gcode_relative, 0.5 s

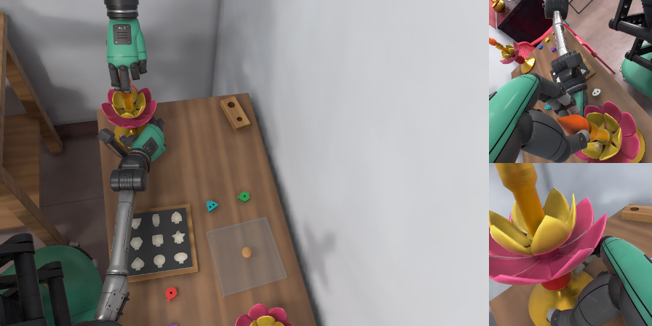R 471 274 832, -20 73 -66, 93 35 11, 56, tips 19 10 125, 24 79 125, 8 83 125, -10 41 61, -22 40 55. L 466 285 1021, 0 -1 -100, 26 97 -1, 20, tips 22 -28 124, 24 -64 125, 6 -63 125, -10 -41 58, -21 -40 53. Base. Camera 412 -317 1741, 28 40 -87, 92 -37 13

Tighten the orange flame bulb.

T1 G91 G1 X0.0 Y0.0 Z0.0 A0.0 B0.0 C0.0 S54.7
T1 M100 (thumb) 0.1 -4.6 0.2
T1 M100 (index) 0.0 1.8 0.0
T1 M100 (middle) -0.9 2.8 0.5
T1 M100 (ring) 0.1 -0.5 3.2
T1 M100 (little) 0.3 -0.9 3.1
T2 G91 G1 X0.0 Y0.0 Z0.0 A0.0 B0.0 C0.0 S26.5
T2 M100 (thumb) 8.9 19.4 5.6
T2 M100 (index) 1.2 -11.0 2.9
T2 M100 (middle) -0.4 -10.3 3.4
T2 M100 (ring) 0.2 0.1 -0.1
T2 M100 (little) -0.8 0.0 -0.3
